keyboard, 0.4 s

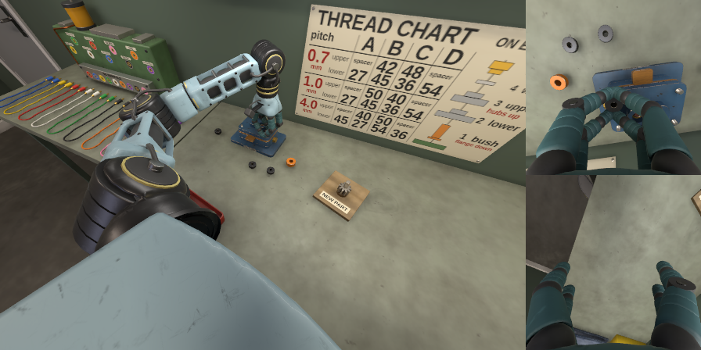R 406 243 -36, -1 100 -1, -4 1 100, 112, tips 19 -66 131, 19 66 131, -19 66 131, -19 -66 131. L 12 427 510, 0 100 0, -79 0 61, 0, tips 19 4 130, 19 -4 130, -19 -7 131, -19 4 131. Base. Head 47 52. Camera 513, 0 79 61, 100 0 0

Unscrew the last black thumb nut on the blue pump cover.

L> s1 q32 z8 thumb -1 18 5 index 0 -21 8 middle 0 -21 8 ring 0 24 8
